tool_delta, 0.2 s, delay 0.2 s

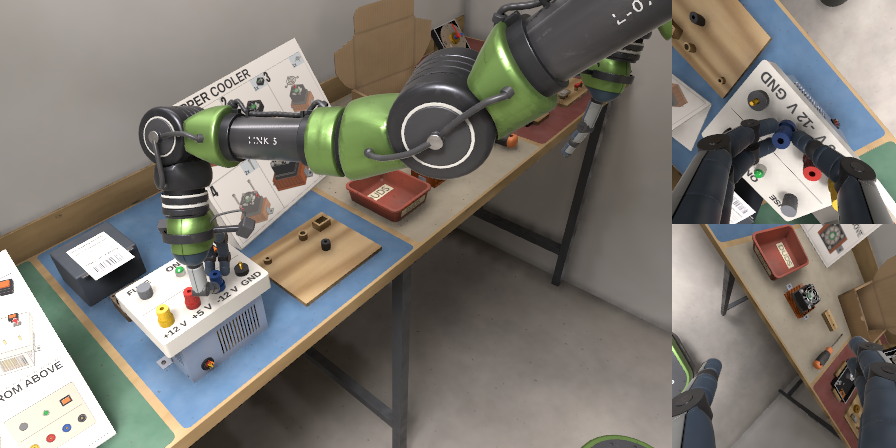R 364 486 888, -44 81 39, -21 -51 83, 126, tips 0 -75 146, 12 74 147, -12 74 147. L -222 560 584, 2 97 23, -7 23 -97, 13, tips 0 16 145, 12 -14 147, -12 -14 147. Base. Camera 703, -4 63 78, 100 7 0

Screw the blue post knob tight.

R500500500i500500500m500500500 L503499500499473382508t500505500i500496500m500496500 B500500500
